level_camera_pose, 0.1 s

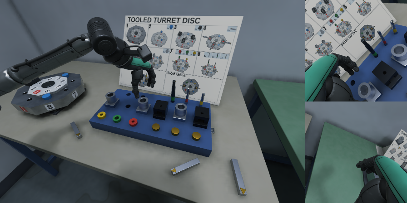R 472 74 83, -1 100 0, 67 0 74, 96, tips 15 -12 123, 21 106 124, 4 106 125, -13 107 122, -28 104 102. L -43 264 381, 0 100 0, -56 -1 -83, 64, tips 15 -7 125, 23 -86 125, 6 -86 125, -10 -40 66, -21 -39 60. Base. Head 17 32. Camera 381, -3 65 76, 100 5 0
R618519271499600500567500574096t500500500i500500500m500500500r500500500l500500500 L489566345500600500444499417064t500500500i500500500m500500500r500500500l500500500 B500500500 E500500

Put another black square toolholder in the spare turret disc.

L501568344500600500464500407065
